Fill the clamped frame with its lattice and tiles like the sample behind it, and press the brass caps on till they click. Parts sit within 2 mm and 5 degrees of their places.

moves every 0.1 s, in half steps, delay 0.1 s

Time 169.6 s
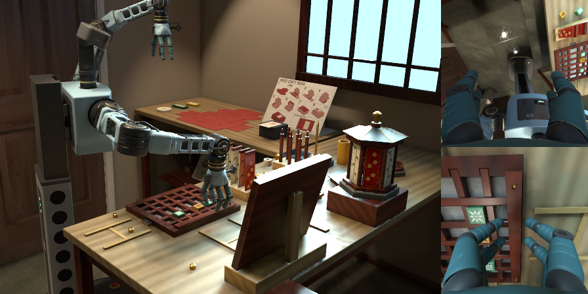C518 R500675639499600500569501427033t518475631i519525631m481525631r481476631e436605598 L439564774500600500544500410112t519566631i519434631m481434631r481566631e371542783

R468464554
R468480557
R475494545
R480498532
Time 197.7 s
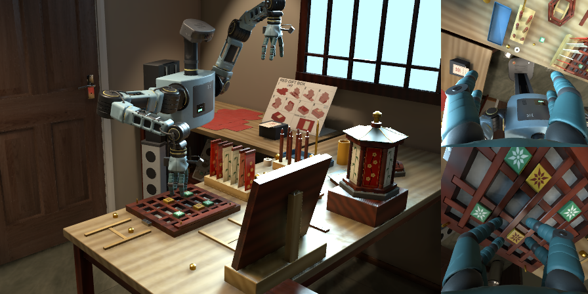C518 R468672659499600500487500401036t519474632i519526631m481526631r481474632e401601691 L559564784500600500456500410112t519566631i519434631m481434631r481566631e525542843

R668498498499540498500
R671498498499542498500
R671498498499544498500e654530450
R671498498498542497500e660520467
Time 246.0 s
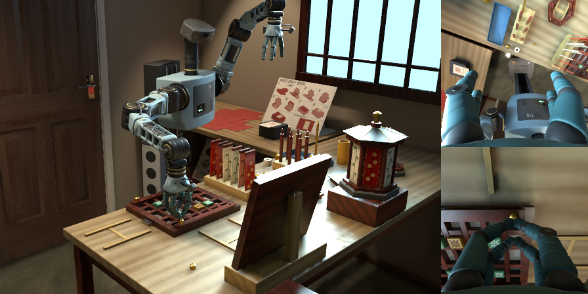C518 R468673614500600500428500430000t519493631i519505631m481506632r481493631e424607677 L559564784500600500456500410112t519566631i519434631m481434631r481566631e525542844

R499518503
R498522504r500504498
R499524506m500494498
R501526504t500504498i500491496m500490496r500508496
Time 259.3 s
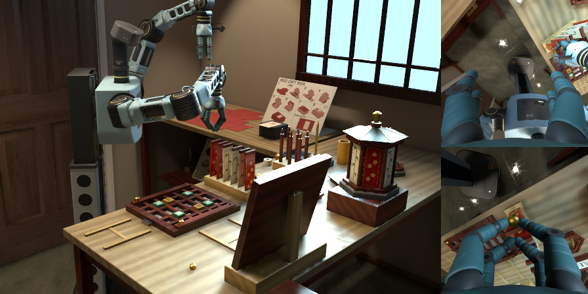C518 R495630723500600500595500530013t519484630i519513630m481506631r481494631e472590654 L482564777500600500512500401112t519566631i519434631m481434631r481566631e423542810

B482475527
B487482520
B492489512
hold
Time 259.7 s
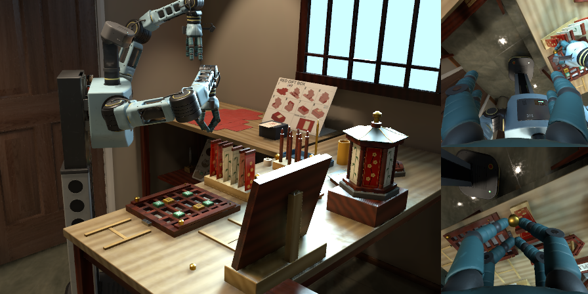C518 R490630721500600500593500537013t519484630i519513630m481506631r481494631e473590649 L473564773500600500519500402112t519566631i519434631m481434631r481566631e410542801

hold
R492504503 B500500500
R482512502500496500500
R461526499500492500500
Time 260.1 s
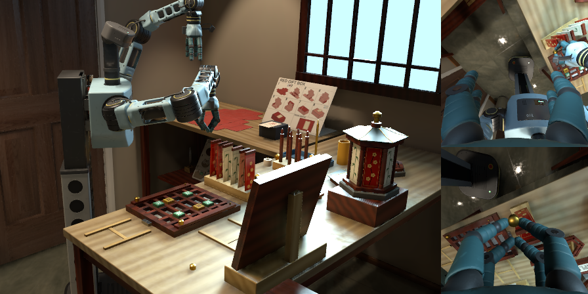C518 R490630721500600500593500537013t519484630i519513630m481506631r481494631e473590648 L473564774500600500519500402112t519566631i519434631m481434631r481566631e409542800

R441544501500486500500
R418568506500478500500
R397586507500470500500
R388598501500462500500
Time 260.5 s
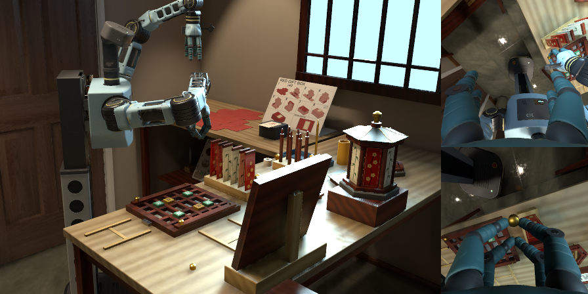C518 R479639722501600500589499546013t519484630i519513630m481506631r481494631e473593646 L473564773500600500519500402112t519566631i519434631m481434631r481566631e409542800

R389602487501458502500e499540484
R417592454501456502500e483536456
R457578420501456502500
R508554392501458502500
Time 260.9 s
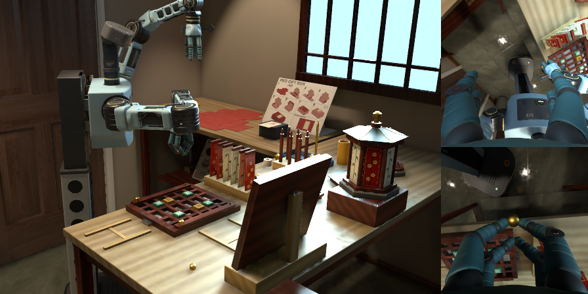C518 R463656718501600500575499567013t519484630i519513630m481506631r481494631e472600643 L473564774500600500519500402112t519566631i519434631m481434631r481566631e409542800

R544536381499460503500
R559540390498466501500
R555552409497472499500
R535560441497480499500
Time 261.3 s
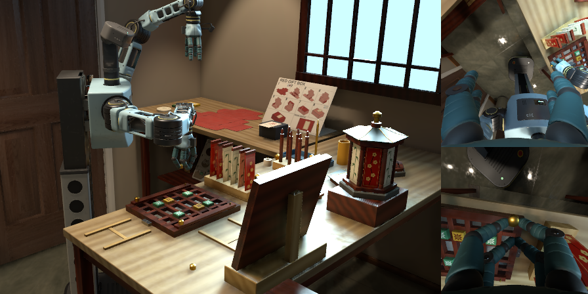C518 R470664698500600501557499582013t519484630i519513630m481506631r481494631e460605624 L473564773500600500519500402112t519566631i519434631m481434631r481566631e409542800

R518556469499486498500
R507542488
R502524499
R500510500
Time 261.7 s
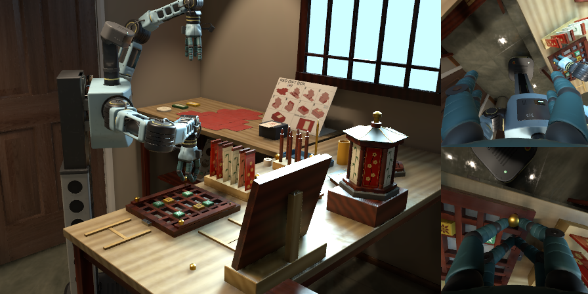C518 R473673692500600501550499586013t519484630i519513630m481506631r481494631e454609619 L473564773500600500519500402112t519566631i519434631m481434631r481566631e409542800

hold
hold
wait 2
R499502506
R500504507497502499500
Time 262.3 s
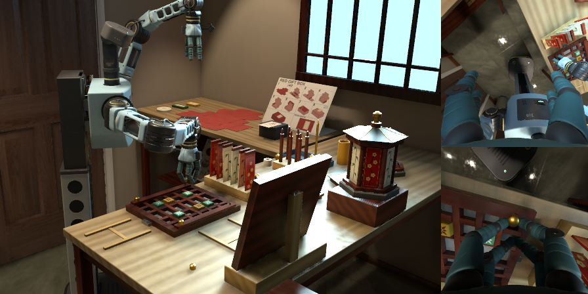C518 R473674692500600501551499586013t519484630i519513630m481506631r481494631e454609619 L473564773500600500519500402112t519566631i519434631m481434631r481566631e409542800

R499512506
R498516504
R498516501500500500500
R498510501t500506498i500492497m500490495r500510495
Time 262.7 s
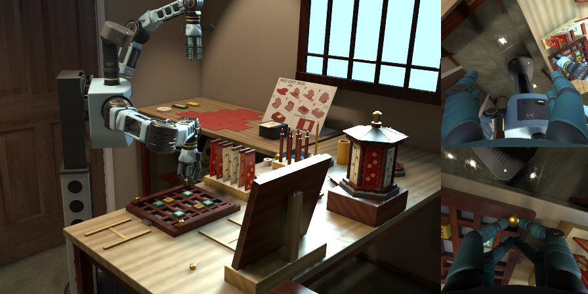C518 R473676693500600500551500586013t519484630i519513630m481506631r481494631e455610620 L473564773500600500519500402112t519566631i519434631m481434631r481566631e409542800

R498506501t500502499i500497499m500497498r500503498
R498504501t500499500i500501500m500501500r500499500
Rt500497500i500503500m500503500r500497500
Rt500495500i500505500m500505500r500495500
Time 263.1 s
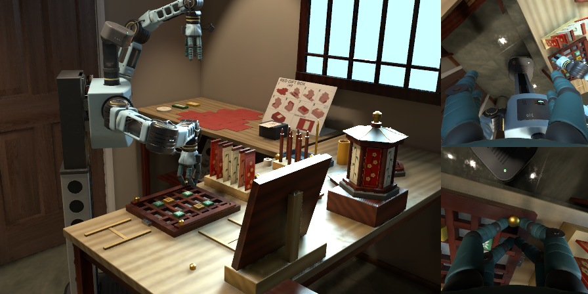C518 R474678693500600500551500586015t519483630i519514631m481507631r481493631e455611620 L473564773500600500519500402112t519566631i519434631m481434631r481566631e409542800

Rt500491500i500509500m500514500r500486500
Rt500495500i500505500m500513500r500487500
Rt500500501i500503500
hold
